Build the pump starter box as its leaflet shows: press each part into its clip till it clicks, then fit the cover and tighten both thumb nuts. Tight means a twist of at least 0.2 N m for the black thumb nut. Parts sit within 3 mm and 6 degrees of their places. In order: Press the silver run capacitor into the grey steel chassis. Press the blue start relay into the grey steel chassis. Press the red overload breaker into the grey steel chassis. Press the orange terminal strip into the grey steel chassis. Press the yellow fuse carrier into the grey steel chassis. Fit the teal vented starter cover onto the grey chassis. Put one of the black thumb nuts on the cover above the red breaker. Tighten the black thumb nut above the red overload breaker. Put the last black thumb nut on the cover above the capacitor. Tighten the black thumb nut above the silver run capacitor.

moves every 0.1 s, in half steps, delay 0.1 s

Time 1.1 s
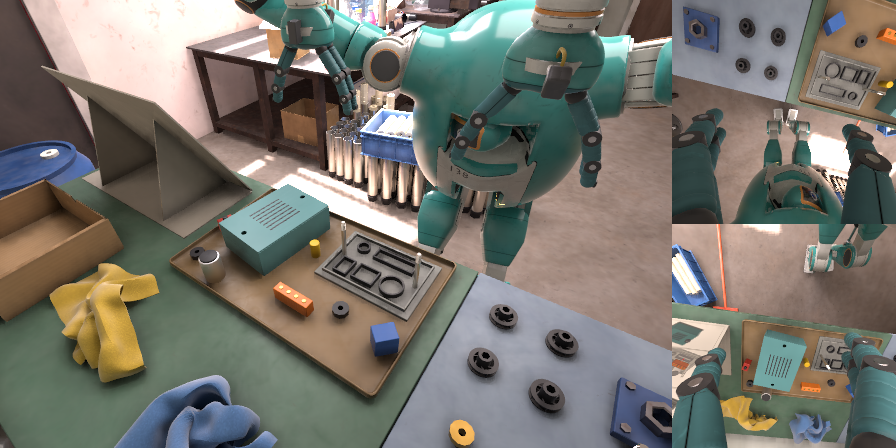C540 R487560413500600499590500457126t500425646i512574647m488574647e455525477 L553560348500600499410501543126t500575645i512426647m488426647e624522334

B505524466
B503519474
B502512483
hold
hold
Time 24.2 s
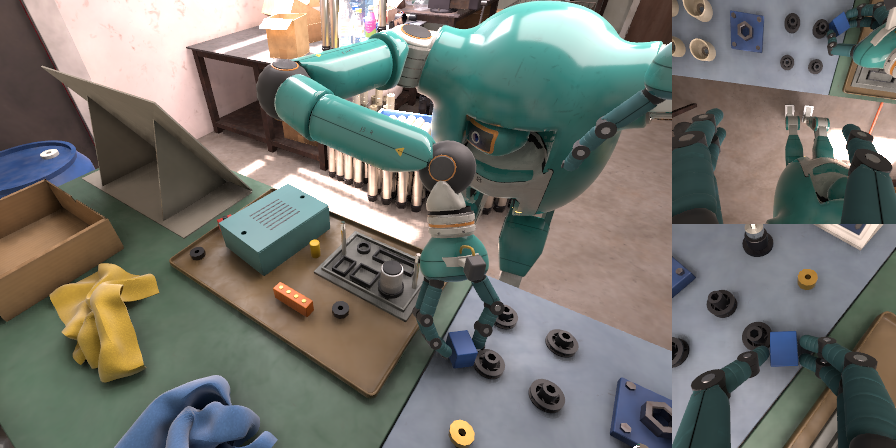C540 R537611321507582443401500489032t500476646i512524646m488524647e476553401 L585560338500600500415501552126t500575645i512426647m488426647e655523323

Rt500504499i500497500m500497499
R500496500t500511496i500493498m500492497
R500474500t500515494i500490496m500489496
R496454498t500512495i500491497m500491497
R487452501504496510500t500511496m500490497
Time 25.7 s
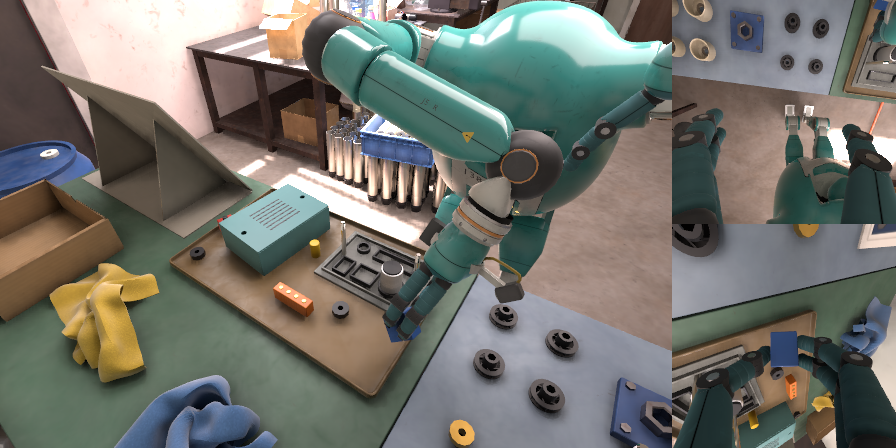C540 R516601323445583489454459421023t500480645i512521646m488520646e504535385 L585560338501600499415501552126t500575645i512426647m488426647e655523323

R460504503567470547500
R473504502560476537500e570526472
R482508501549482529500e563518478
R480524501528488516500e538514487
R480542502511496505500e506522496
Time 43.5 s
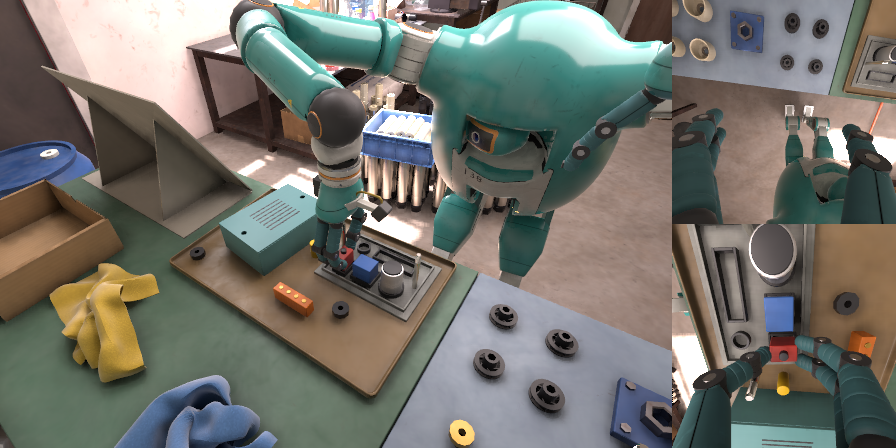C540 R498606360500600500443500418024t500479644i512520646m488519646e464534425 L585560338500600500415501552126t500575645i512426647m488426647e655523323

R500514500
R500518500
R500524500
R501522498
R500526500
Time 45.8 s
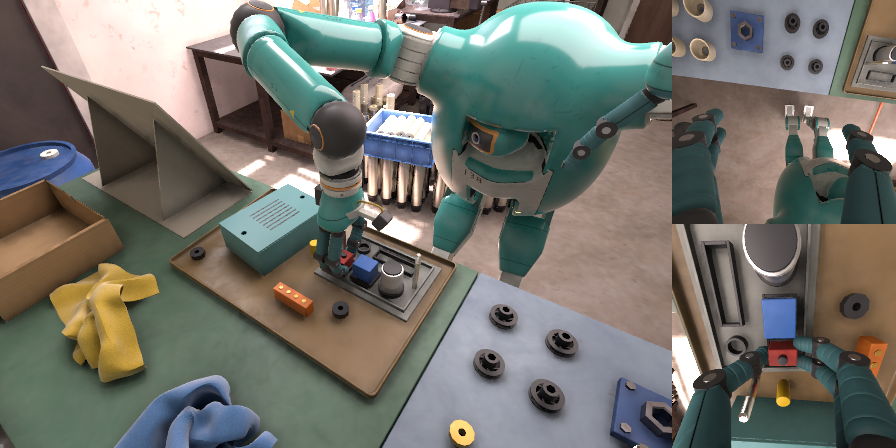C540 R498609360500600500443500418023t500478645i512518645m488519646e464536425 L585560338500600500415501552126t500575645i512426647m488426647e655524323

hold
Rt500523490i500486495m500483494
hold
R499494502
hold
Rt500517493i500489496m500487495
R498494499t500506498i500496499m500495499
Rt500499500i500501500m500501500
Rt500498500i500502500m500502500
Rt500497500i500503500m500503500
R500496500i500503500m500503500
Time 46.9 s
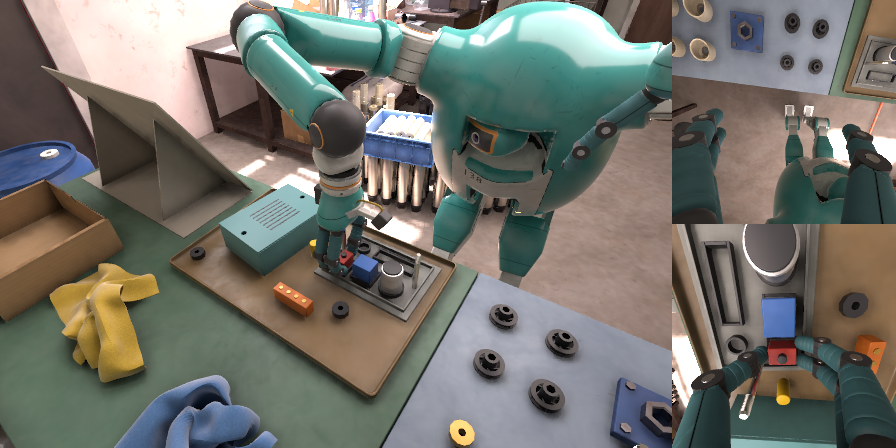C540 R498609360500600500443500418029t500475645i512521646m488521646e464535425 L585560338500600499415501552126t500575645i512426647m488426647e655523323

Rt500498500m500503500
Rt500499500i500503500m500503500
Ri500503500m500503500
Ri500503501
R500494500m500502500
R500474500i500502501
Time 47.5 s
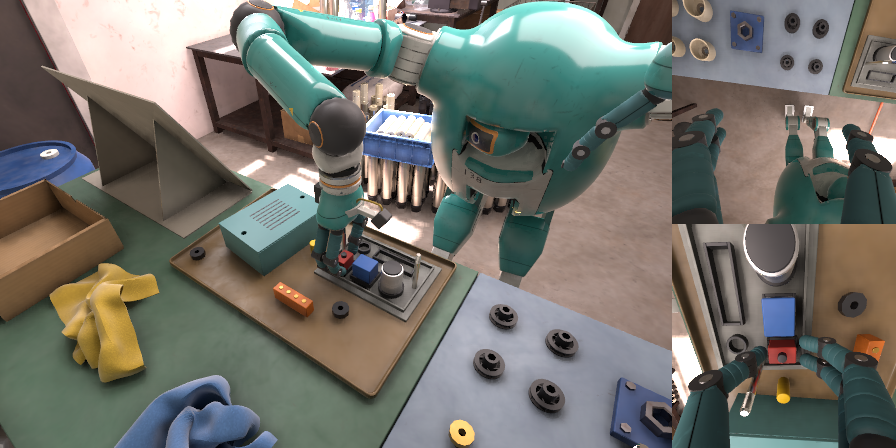C540 R498608360500600500443500418035t500473645i512525646m488525646e464535425 L585560338500600500415501552126t500575645i512426647m488426647e655523323

R495450496i500501500
R476436479
R453438461500502500500
R431476442500504500500e512496475
R421518433
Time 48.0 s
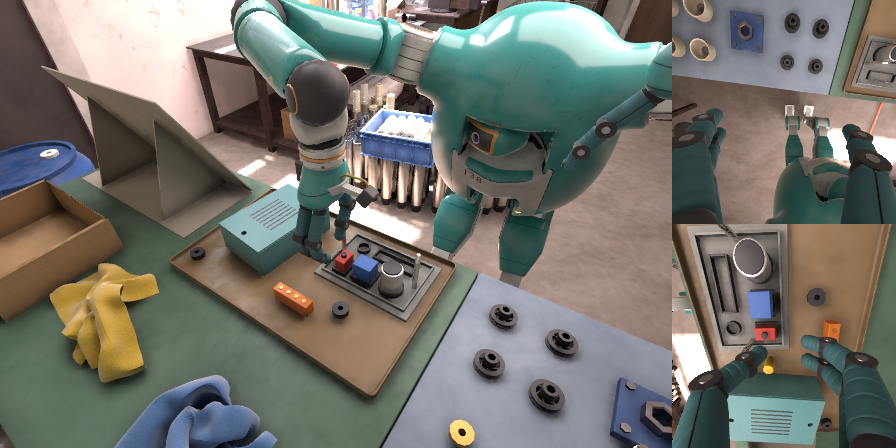C540 R489595352501600500441500419036t500473645i512526646m488526646e466532423 L585559338500600499415501552126t500575645i512426647m488426647e655523323

R432534444500502500500
R451528461499502502500
R473516481
hold
hold
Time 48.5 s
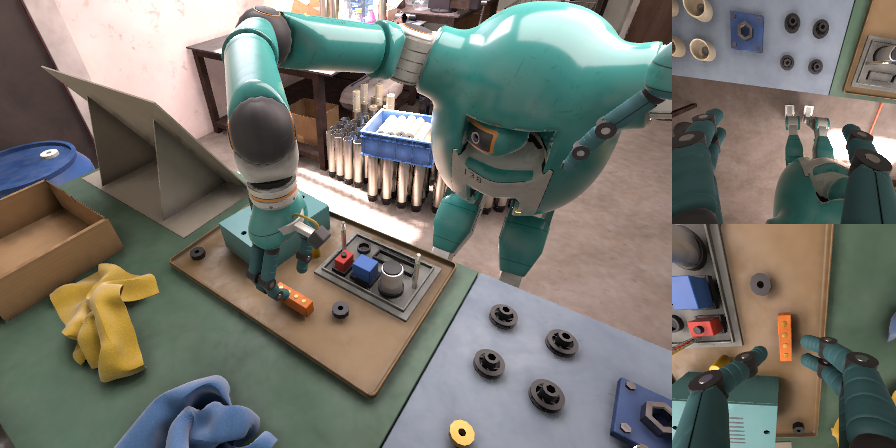C540 R478601343500600500441500420036t500473645i512526646m488526646e468536417 L585560338500600499415501552126t500575645i512426647m488426647e655523323

hold
hold
R501520498500502500500t500502500i500498500m500499500
R503538497t500509498i500493499m500494499
R503544497t500503500i500498500m500498500
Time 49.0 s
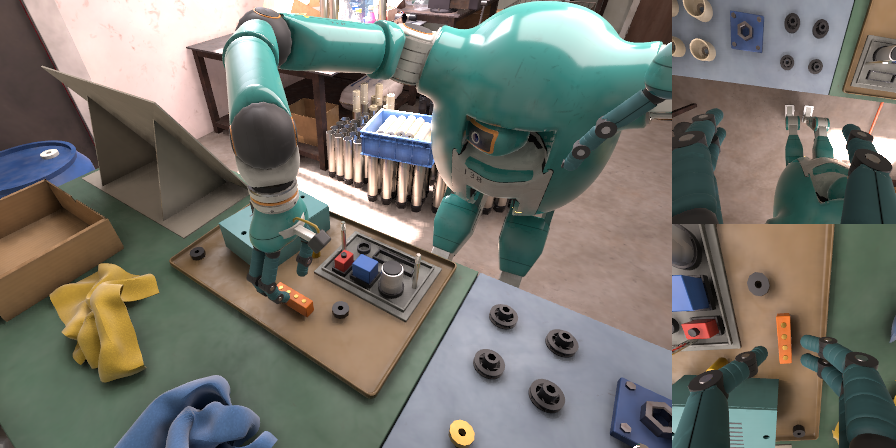C540 R478604343500600500440500420035t500474645i512526646m488526646e468537417 L585560338500600499415501552126t500575645i512426647m488426647e655523323

R501538498t500511497i500492498m500492498
R500522500t500497501i500502501m500501501
Rt500496501
R500500500i500504501
hold
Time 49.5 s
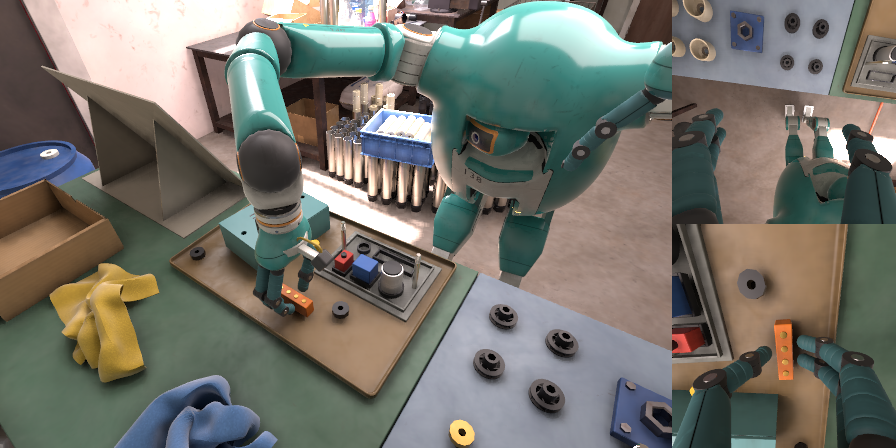C540 R478610343500600500440500420030t500476645i512523647m488523647e467541416 L585560338500600499415501552126t500575645i512426647m488426647e655523323

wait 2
Rt500505500i500495500m500495500
hold
Rt500505500i500495500m500495500
Rt500505500i500495500m500494500
Rt500505500i500495500m500495500
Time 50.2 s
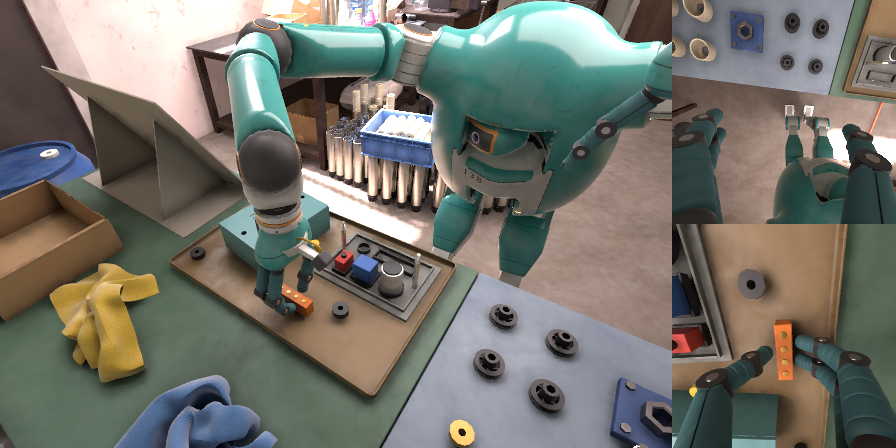C540 R478610343500600500440500420022t500480645i512519647m488519647e467541416 L585560338500600499415501552126t500575645i512426647m488426647e655523323

Rt500505500i500495500m500494500
Rt500505500i500495500m500494500
Rt500501499i500499499m500498499
Rt500514494i500489496m500489495
Rt500527485i500480490m500479489
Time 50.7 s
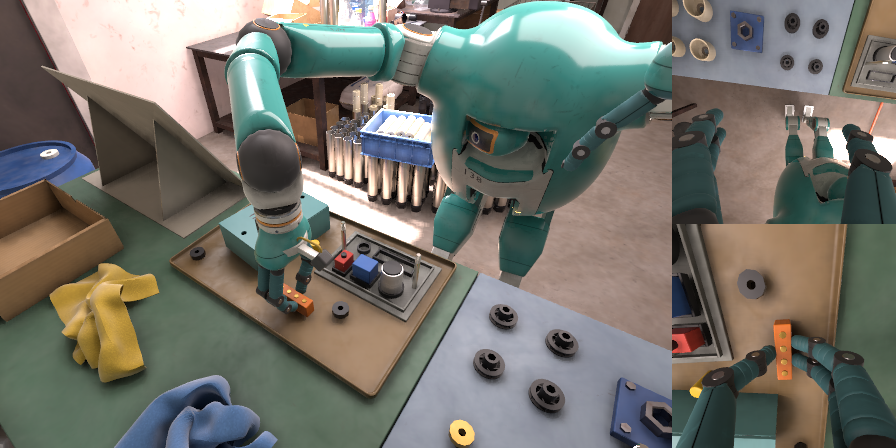C540 R478610343500600500440500420015t500483646i512516647m488515647e467541416 L585560338500600499415501552126t500575645i512426647m488426647e655523323

Rt500535478i500473486m500472485
Rt500533479m500473486
R502488501500496500500
R506470502500490500500t500532480
R511458505500478500500e503478503
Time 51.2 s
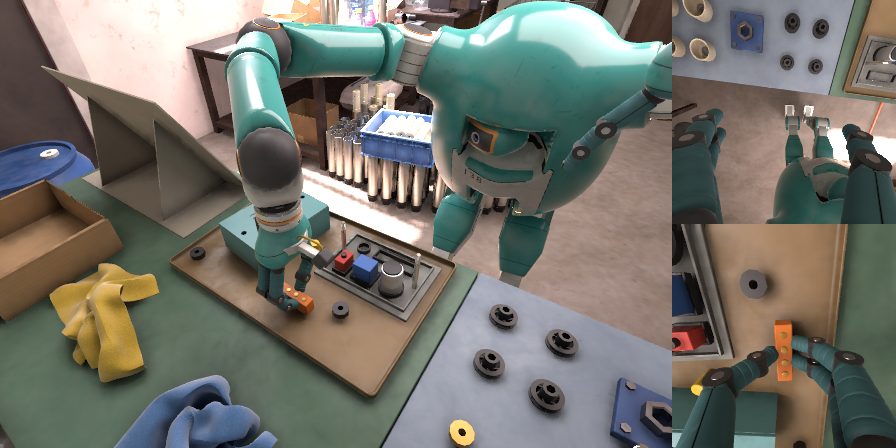C540 R478607343500600500443500418011t500486644i512514646m488514646e467540416 L585560338500600500415501552126t500575645i512426647m488426647e655523323

R520462508500458500500e502478505
R528468511500440500500e500486506
R533476515502428501500e499490508
R536480517503422499500e498492510
R538480518501418498500e499490508
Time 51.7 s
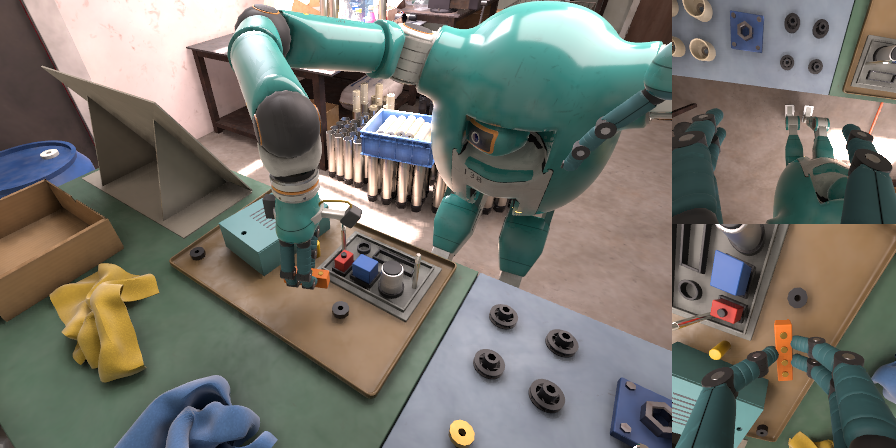C540 R485600346500600500488500401011t500486644i512514646m488514646e467536418 L585560338501600500415501552126t500575645i512426647m488426647e655523323

R536482517500418500500
R536486517500420500500
R536486517501420498500
R536488517503420499500
R538488518502420501500e503494499
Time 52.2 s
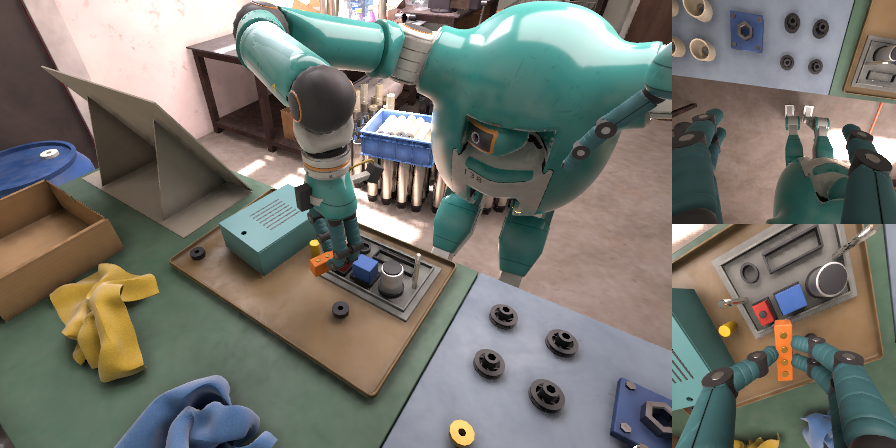C540 R496595351500600500566500425011t500486644i512514646m488514646e467535420 L585560338500600500415501552126t500575645i512426647m488426647e655523323

R539488516500420500500e502492501
R537488515501420498500e499498502
R536490517501418498500e500500500
R538492518501418498500e502502496
R536492517500420500500e502502496
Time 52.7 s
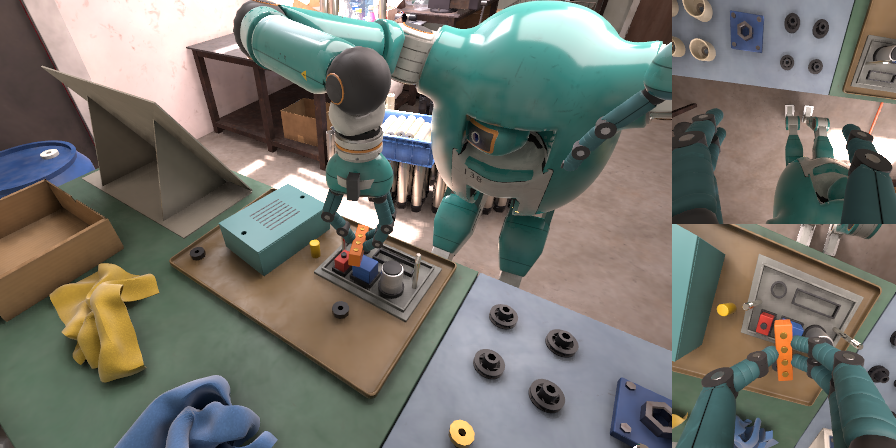C540 R505592355500600500599500484011t500486644i512514646m488514646e467534420 L585560338501600500415501552126t500575645i512426647m488426647e655523323

R536494517500420500500e502502494
R538496518500418500500e503504493
R539500516503420499500e505504489
R536508517503424499500e505504489
R531520513500434500500
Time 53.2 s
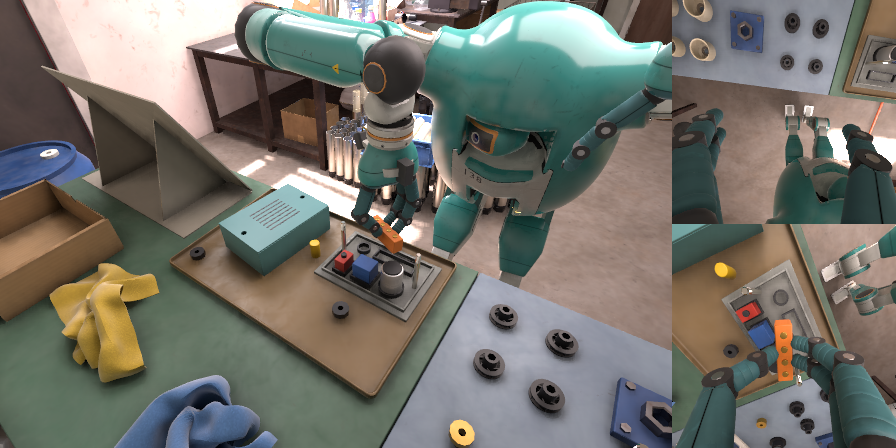C540 R515592360500600500583500555011t500486644i512514646m488514646e468535418 L585560338500600499415501552126t500575645i512426647m488426647e655523323

R524538510500446500500
R514552508501464498500
R505554504
R501542503
R502520501
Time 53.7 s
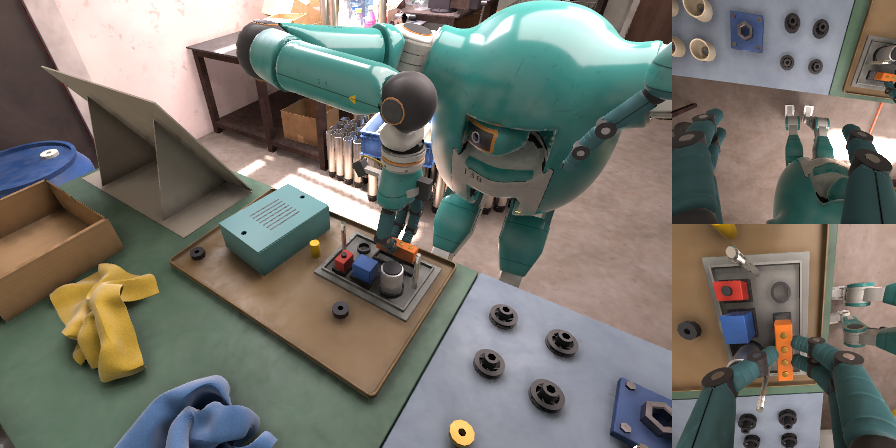C540 R520603362500600501559499580011t500486644i512514646m488514646e468541415 L585560338500600500415501552126t500575645i512426647m488426647e655523323

hold
hold
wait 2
R498504499499498502500
R496508498
R498510499t500531481i500473486
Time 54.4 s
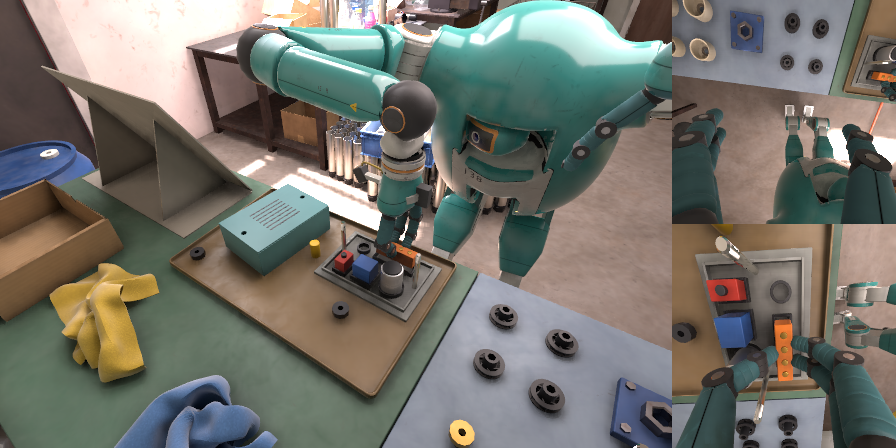C540 R520605362500600500559500581011t500486644i512514646m488514646e468542415 L585560338500600499415501552126t500575645i512426647m488426647e655523323

R498508499
R500508500
R500510500
R500514500
R500516500
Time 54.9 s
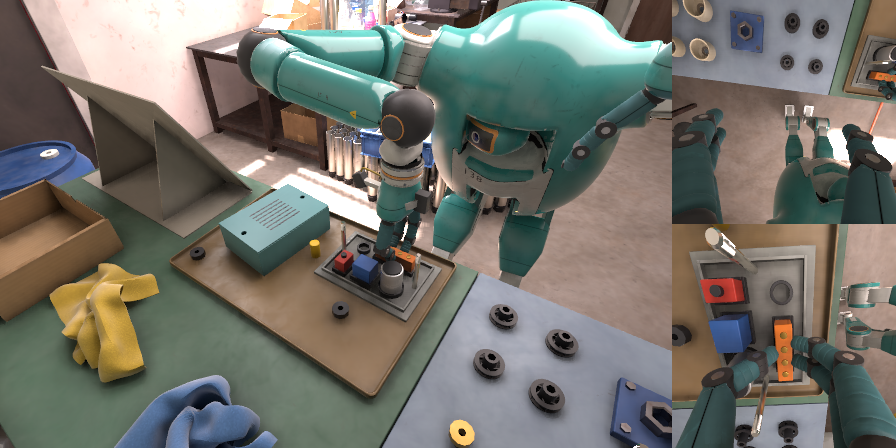C540 R520608362500600500559500581011t500486644i512514646m488514646e467544415 L585560338500600499415501552126t500575645i512426647m488426647e655523323

R500516500
R500520500
R500528500
R499534502500500500500t500532480i500474487
R499536502e498512499
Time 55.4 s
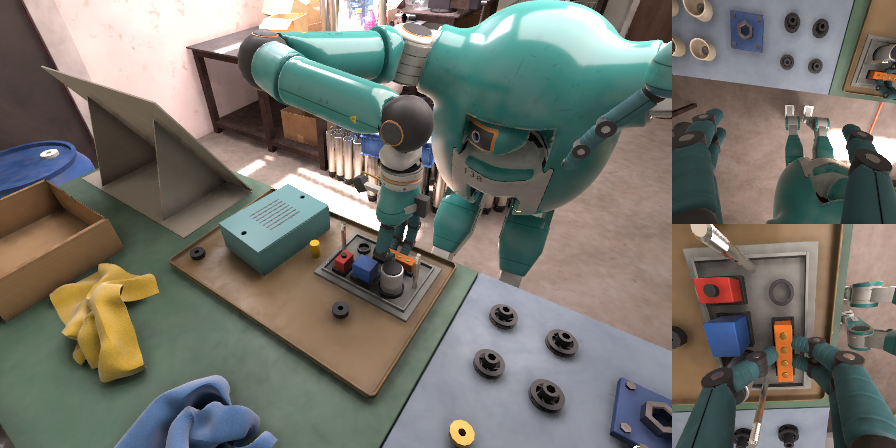C540 R520609362500600499559501581011t500486644i512514645m488514645e467545415 L585559338500600499415501552126t500575645i512426647m488426647e655523323

R499538502e502510494
R499538502
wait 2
R499536502
R499528502
R499520502
R500514500
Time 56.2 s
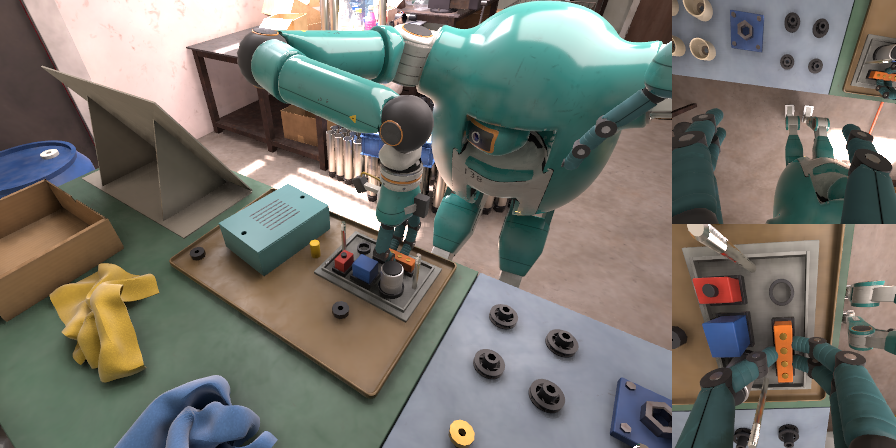C540 R520610362500600499559501581011t500486643i512514645m488514645e467544415 L585560338500600499415501552126t500575645i512426647m488426647e655523323

R500508500
hold
R500508500
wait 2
R500500500
R500494500
R500494500
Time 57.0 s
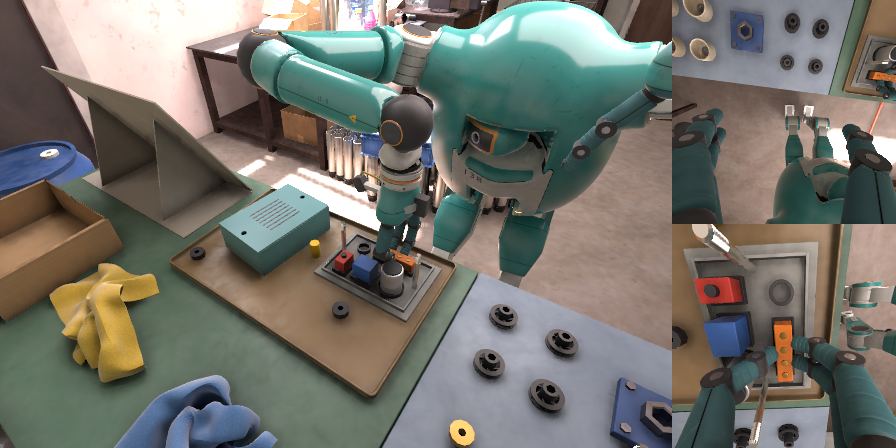C540 R520609362500600500559500581011t500486644i512514645m488514645e467544415 L585560338500600499415501552126t500575645i512426647m488426647e655523323

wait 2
R500494500t500518492i500486495m500486495
Rt500501500i500499500m500499500
Rt500499500i500501500m500501500
Rt500498500i500502500m500502500
Rt500499499i500501499m500501499
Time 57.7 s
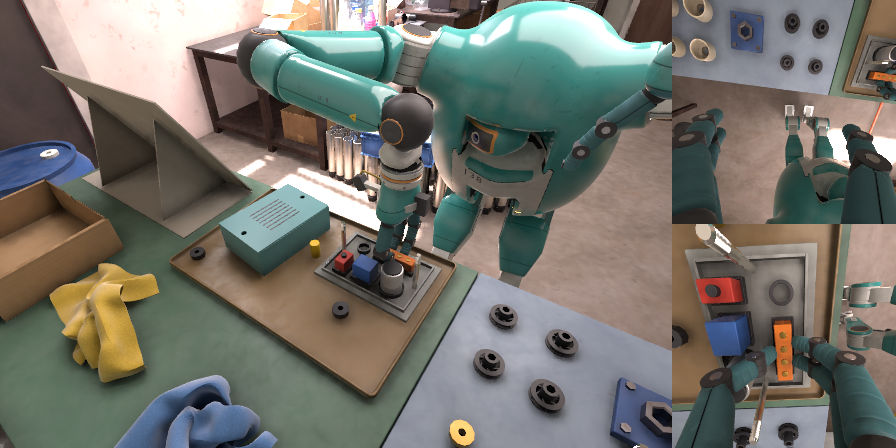C540 R520609362500600500559500581015t500484645i512516646m488516646e467544415 L585559338500600499415501552126t500575645i512426647m488426647e655523323

hold
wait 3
R500500500
R497486501
R493462501
R471442508500504500500i500501500m500502500
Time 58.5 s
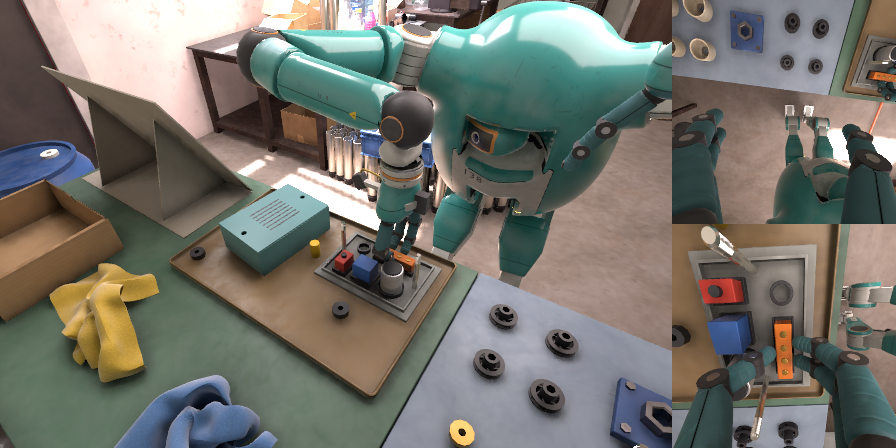C540 R519606362500600500559501581017t500482644i512517645m488517646e467542416 L585560338500600500415501552126t500575645i512426647m488426647e655523323

R435434517500508500500t500498501i500502501m500502501
R407436522500510500500t500497501m500503501e475468572
R390444526502512501500i500502501
R392470527502512501500t500498501
R400510524500510500500
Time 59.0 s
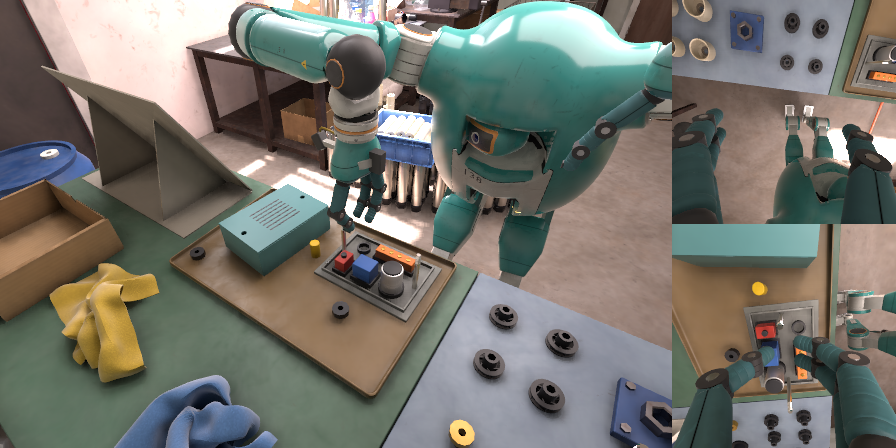C540 R501591366500600500565501576022t500480645i512519646m488519646e462536430 L585560338500600500415501552126t500575645i512426647m488426647e655523323

R426540517500508500500
R462556508
R491546501
R502524501i500501500
hold
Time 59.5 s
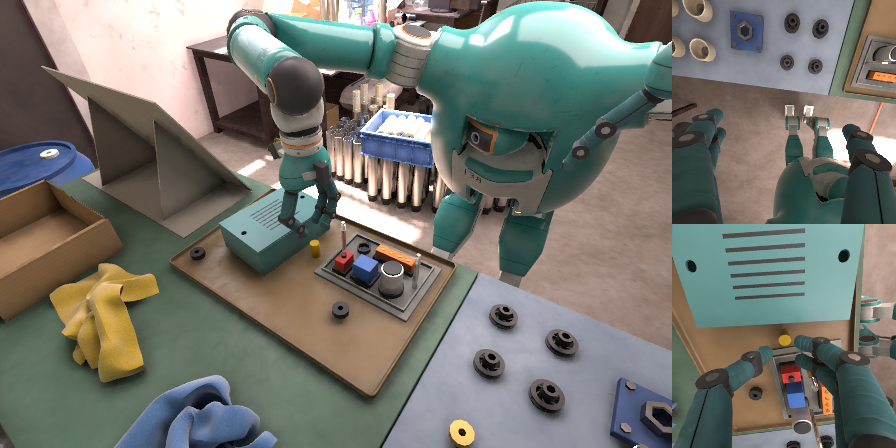C540 R485600370500600500569500572023t500479645i512519646m488520646e458541440 L585560338500600500415501552126t500575645i512426647m488426647e655523323

R500500500
hold
hold
hold
R499518497t500498500i500502500m500502500e500498500
R497538497
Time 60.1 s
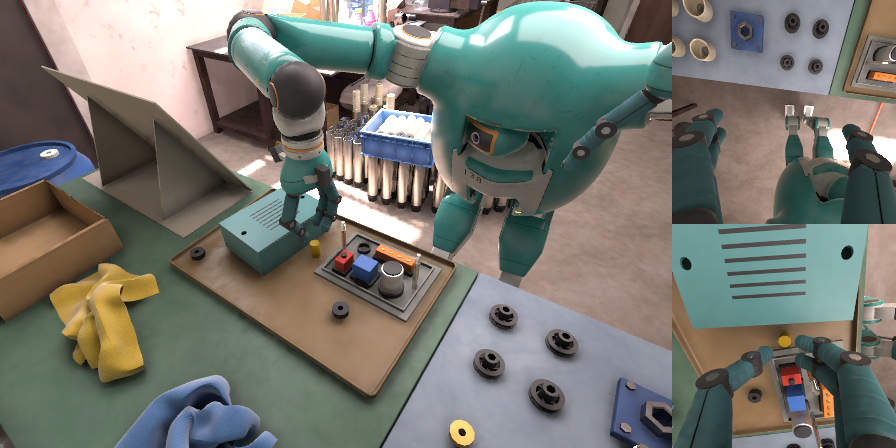C540 R485600370500600500569500572024t500479645i512520646m488520646e458541440 L585560338500600499415501552126t500575645i512426647m488426647e655523323

R499542497m500502500
R500536500
R500520500
R500508500
hold
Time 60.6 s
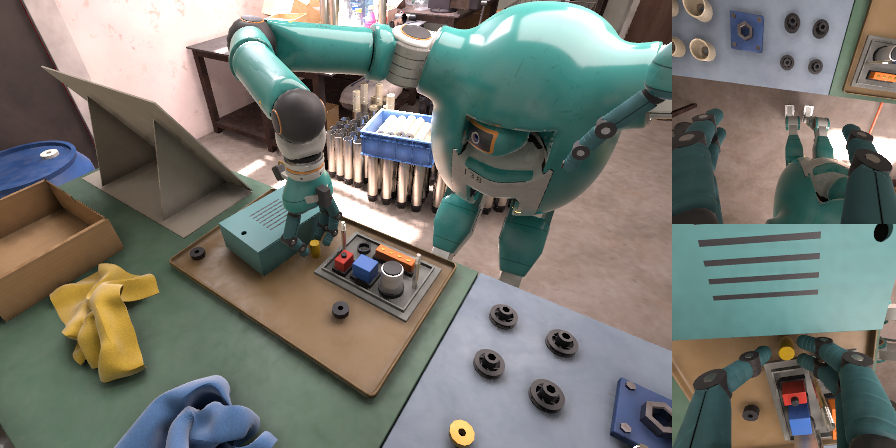C540 R484609370500600500569500572027t500477645i512522646m488522646e458543439 L585560338500600500415501552126t500575645i512426647m488426647e655523323

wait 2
Rt500505500i500496500m500495500
hold
Rt500505500i500496500
Rt500505500i500495500m500495500
Rt500505500m500495500
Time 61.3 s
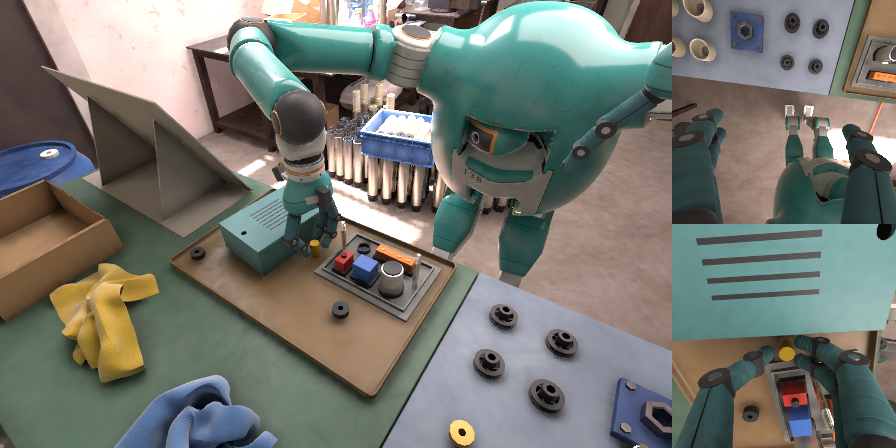C540 R484609370500600500569500572019t500482645i512519646m488518646e458543439 L585560338500600499415501552126t500575645i512426647m488426647e655523323

Rt500505500i500495500m500495500
Rt500505500i500495500m500495500
Rt500501500i500495500m500499500
Rt500505498i500497499m500496499
Rt500514494i500491496m500490496
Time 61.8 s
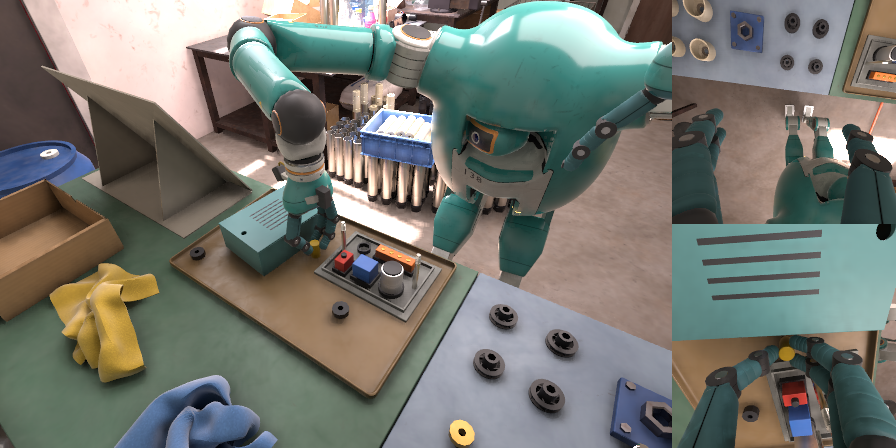C540 R484609370500600500569500572010t500486646i512514647m488513647e458543439 L585560338500600499415501552126t500575645i512426647m488426647e655523323

Rt500522488i500485492m500483492
Rt500523487i500483492m500481491
R500486500t500523488i500482492
R500462500t500522489
R504432500500494500500
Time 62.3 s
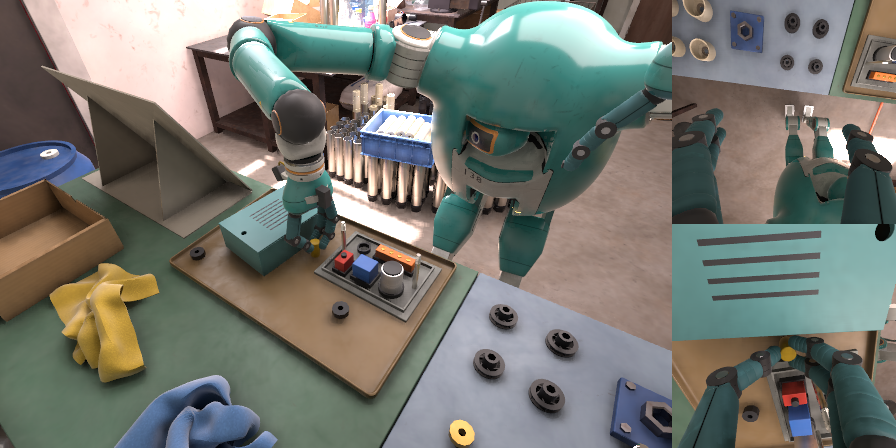C540 R484608370500600500569500572006t500489644i512513646m488512646e458543439 L585560338500600500415501552126t500575645i512426647m488426647e655523323

R513406499500484500500
R526404500500468500500
R540426501501450498500e510472485
R554454500503434499500e511476479
R562474501500424500500
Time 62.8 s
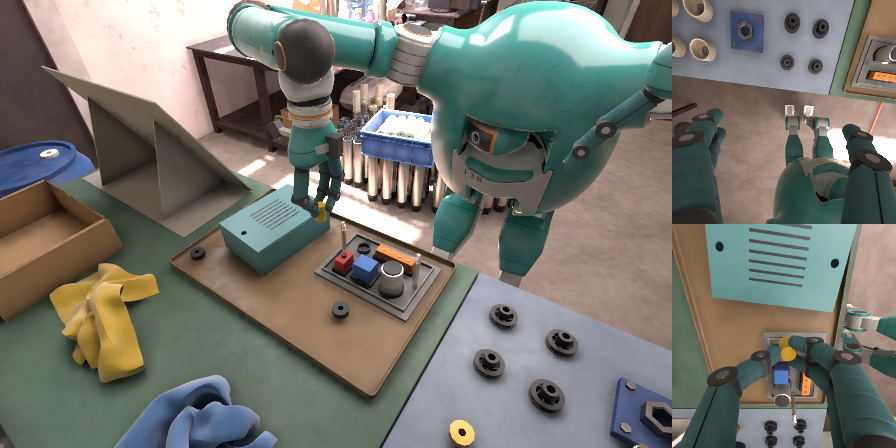C540 R490586370500600499550501587006t500490645i512513646m488512646e460536438 L585560338500600499415501552126t500575645i512426647m488426647e655523323

R562494501500422500500
R558512502500428500500
R547540502501442498500
R530574501501460498500e498530484
R515586500500478500500e495532491
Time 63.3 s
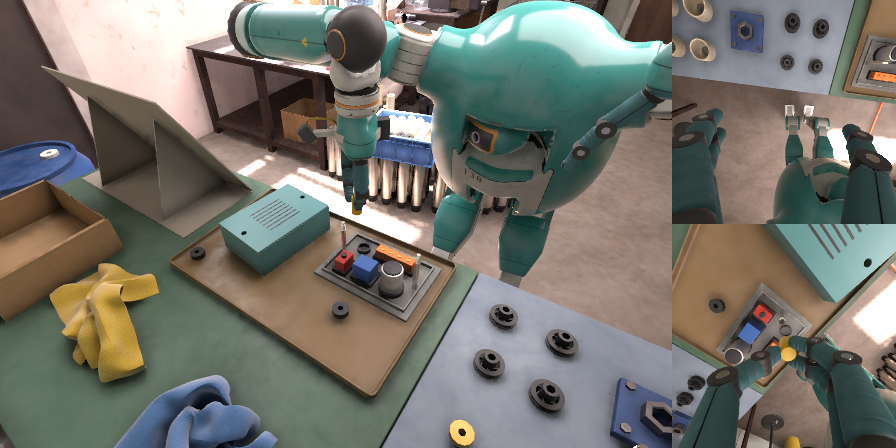C540 R506589370500600500483500599006t500490645i512513646m488512646e462538430 L585560338500600499415501552126t500575645i512426647m488426647e655523323

R506574500500492500500
R502548501
hold
hold
R500500500
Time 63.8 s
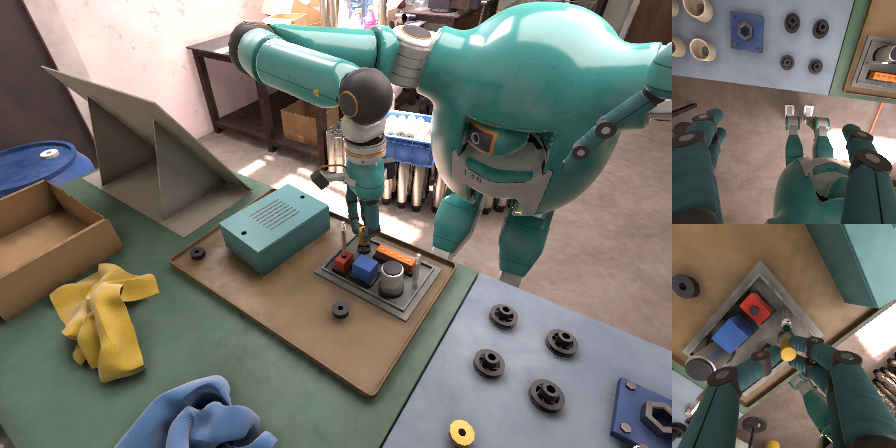C540 R507603370500600500477500597006t500490645i512513646m488512646e461543429 L585560338500600499415501552126t500575645i512426647m488426647e655524323

hold
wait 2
R499504502
R497510501
R498510499
R500506500
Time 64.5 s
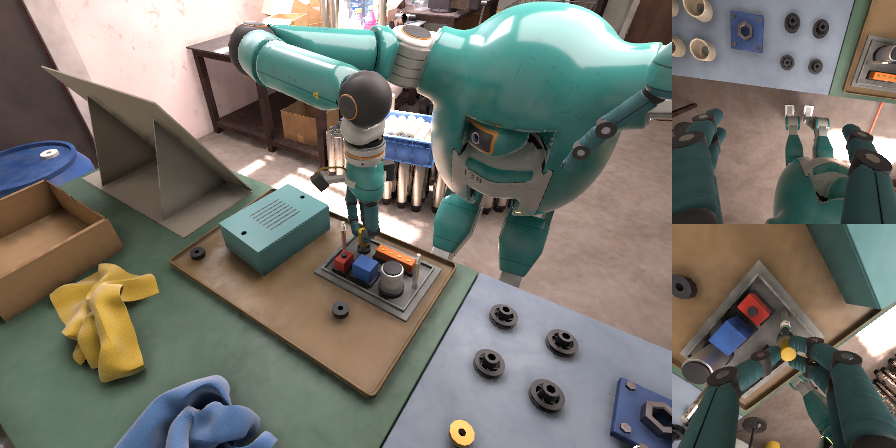C540 R507604370500600500477500597006t500490645i512513646m488512646e461544429 L585560338500600500415501552126t500575645i512426647m488426647e655524323

R500508500
R500512500
R500514500
R500516500t500521489i500481491m500481491
R500516500
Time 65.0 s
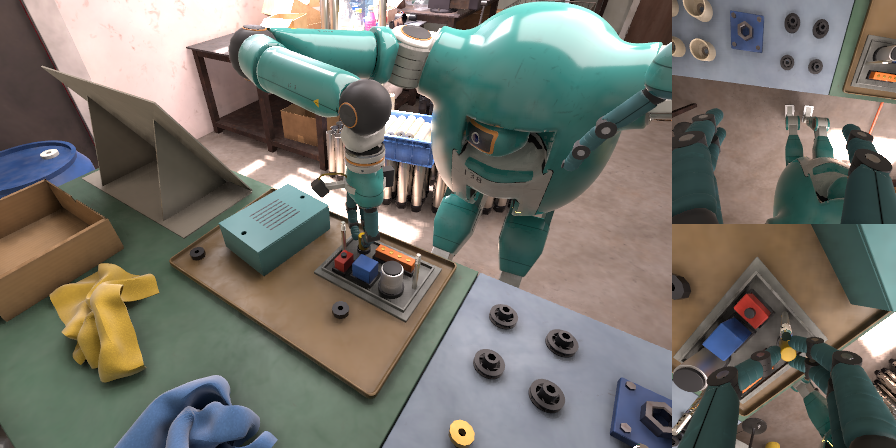C540 R507607370500600500477500597006t500490645i512513646m488512646e461545429 L585560338500600500415501552126t500575645i512426647m488426647e655524323

R499520502
R499526502
R499532502t500522488i500483493m500482492
R497534503
R497536503
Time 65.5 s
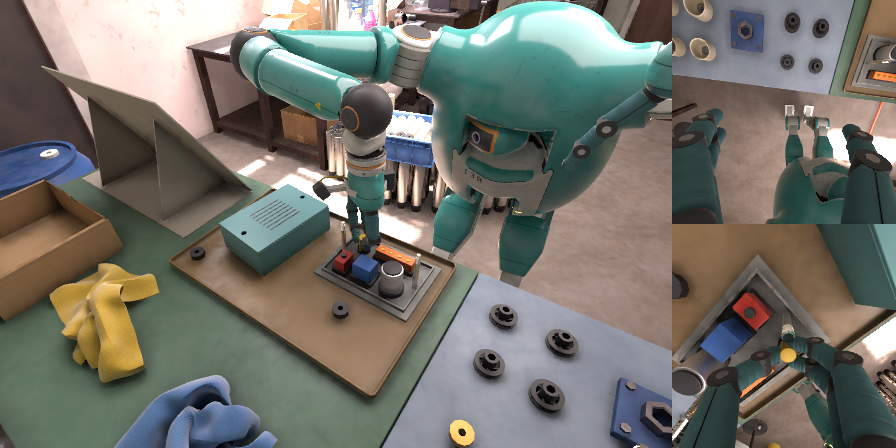C540 R508608370500600499477501597005t500490644i512513645m488511645e460546429 L585560338500600499415501552126t500575645i512426647m488426647e655524323

R497536503
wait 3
R497528503
R497518503
R497512503
R497506503
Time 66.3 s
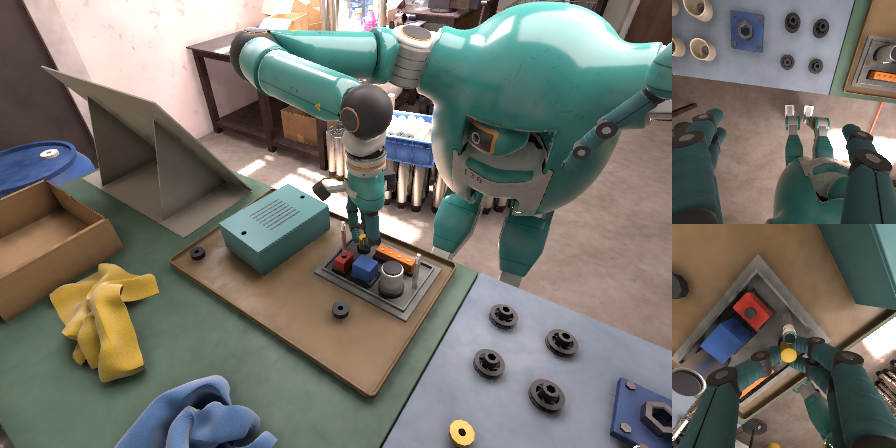C540 R508608370500600500477500597005t500490644i512513645m488511646e461546428 L585560338500600499415501552126t500575645i512426647m488426647e655524323

hold
hold
R497500503
R497494503
hold
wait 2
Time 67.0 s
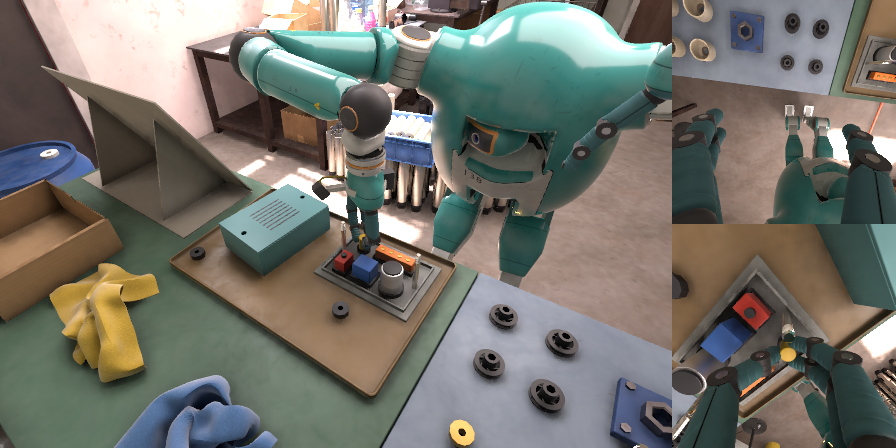C540 R507608370500600500477500597005t500489644i512513646m488511646e461546428 L585560338500600500415501552126t500575645i512426647m488426647e655524323

Rt500512495i500491497m500491497
R497494501t500501500i500500501m500500501
Rt500499500i500501500m500501500
Rt500498499i500503499m500503499
Rt500497499i500504499m500504499
hold
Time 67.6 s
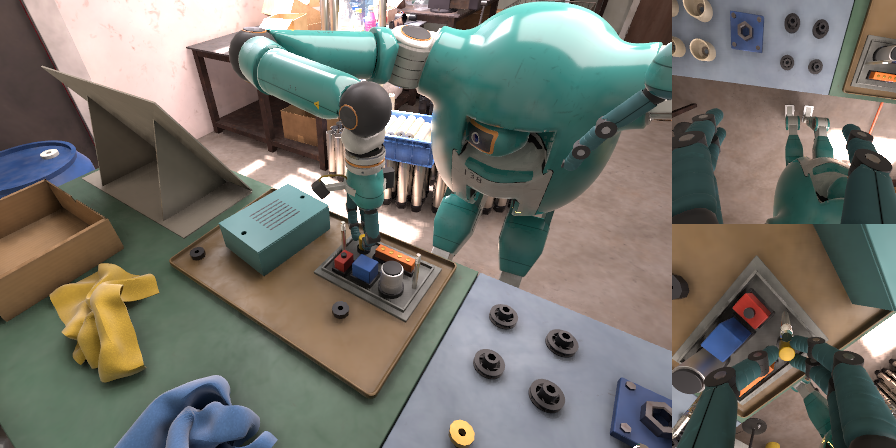C540 R507607370500600500477500597012t500485645i512515646m488514646e460546429 L585560338500600499415501552126t500575645i512426647m488426647e655524323

Rt500498500i500502500m500503500
Rt500499500i500499500m500501500
Rt500498500i500500501m500501500
Rm500501500
R500494500t500498500
R500482500t500498501e501486503
R500472500m500501500e504478502
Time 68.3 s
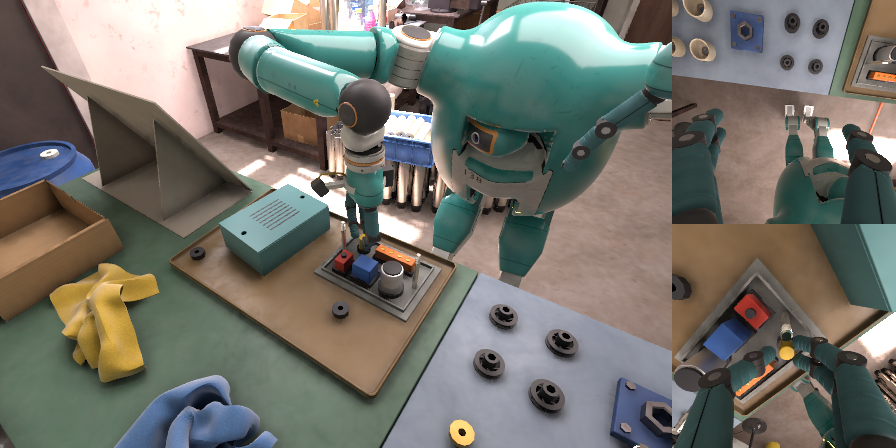C540 R507605370500600500477500597018t500482645i512517647m488517646e461544429 L585560338500600500415501552126t500575645i512426647m488426647e655523323

R500466500
R501472503i500501500
R500486500
hold
R500500500
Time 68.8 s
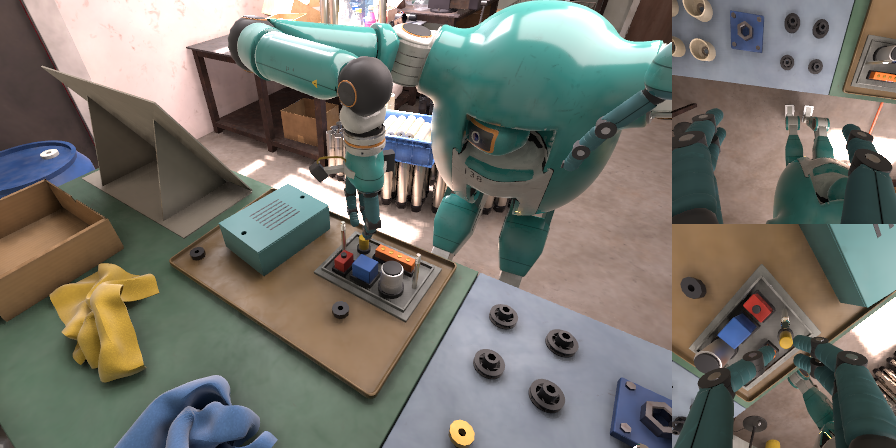C540 R507600370500600500477500597020t500481646i512518647m488518646e461541429 L585560338500600500415501552126t500575645i512426647m488426647e655523323

hold
R500486500500502500500t500492500i500508500m500508500
R497462501500504500500t500483500i500516500m500517500
R490452503500518500500t500476500i500524500m500524500
R478458506500536500500t500473500i500527500m500527500
R468470509500556500500t500472500i500528500m500528500
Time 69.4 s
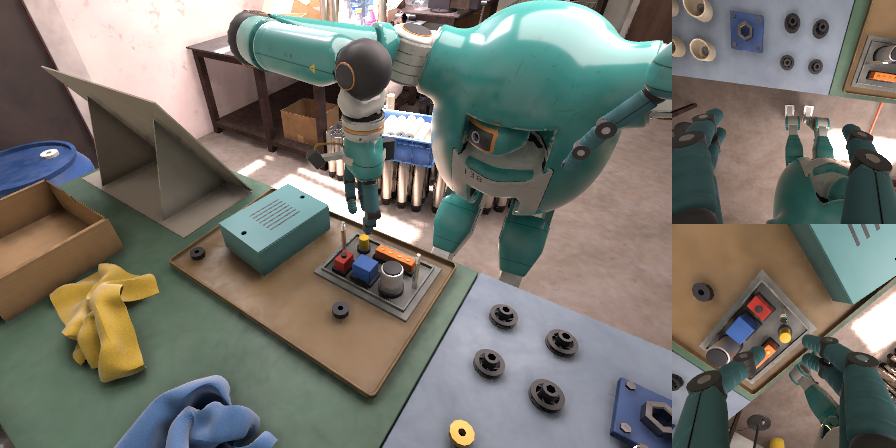C540 R506592371500600500487500599056t500463646i512536647m488536647e461538432 L585560338500600499415501552126t500575645i512426647m488426647e655523323

R461484512500570500500t500471499i500528499m500529499
R455494514502580501500t500476500i500521500m500522500e493486538
R455502516502582501500t500486500i500516499m500515500
R455502514500582500500t500494500i500509499m500509500
R453506513500582500500t500497499
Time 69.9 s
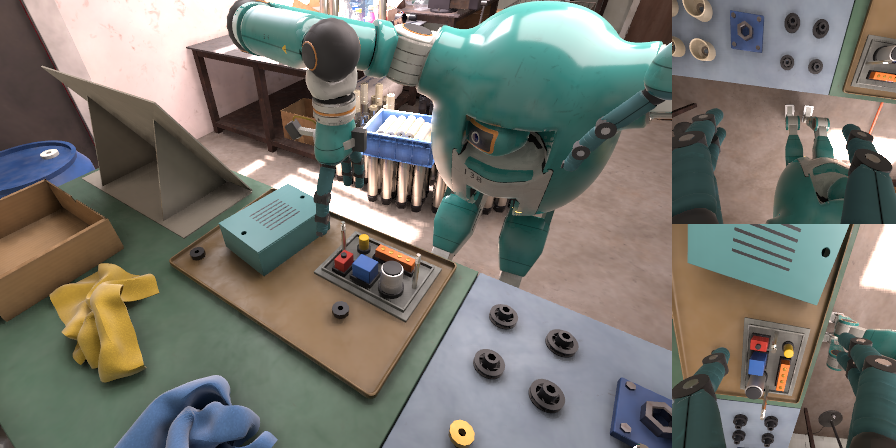C540 R496589374500600500546500589125t500428646i512569647m488570647e460536439 L585560338500600500415501552126t500575645i512426647m488426647e655523323

R453508513500582500500i500502500
R455508516499582502500
R455508516501582503500e497494533
R455510514502582501500
R456510512500582500500
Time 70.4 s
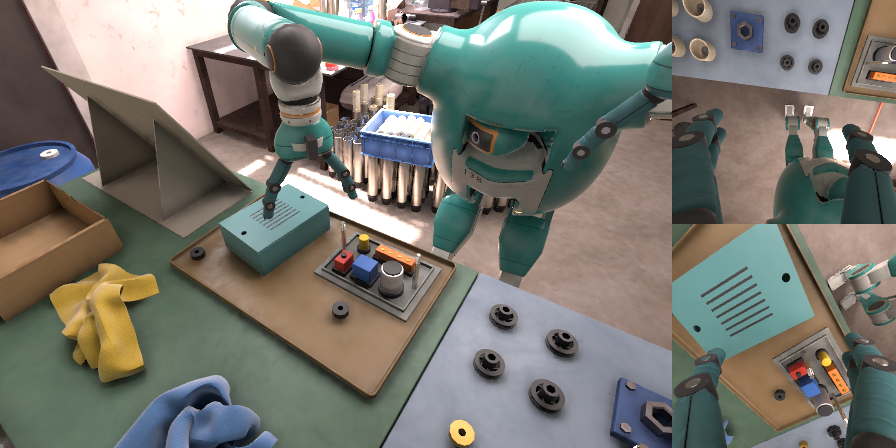C540 R483591378500600500595500531126t500425645i512574647m488574647e458536448 L585560338500600500415501552126t500575645i512426647m488426647e655523323

R455512514500582500500
R455510516500580500500
R455510514499580502500
R461510512499572502500e501496520
R468508511500556500500
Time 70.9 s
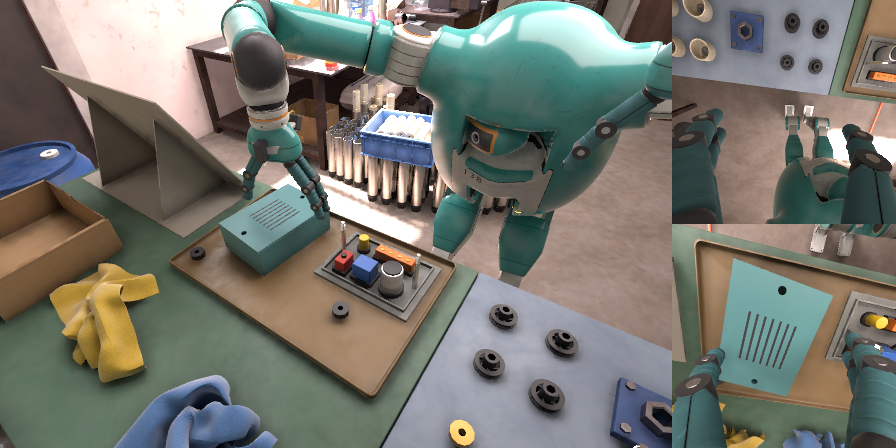C540 R471594382500600500590500456126t500424645i512574647m488574647e457537455 L585560338500600500415501552126t500575645i512426647m488426647e655523323

R480504507500536500500
R490504503500518500500
R498500499
hold
hold
